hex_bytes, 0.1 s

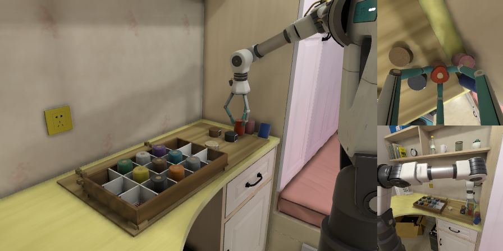R 241 416 1219, 6 99 8, 99 -5 -14, 39, tips 0 -28 199, 22 12 199, -22 13 199. Base. Camera 494, 0 34 94, 100 0 0

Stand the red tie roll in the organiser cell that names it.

80A80C77C800800800CCF800800800800800800800800800800800800
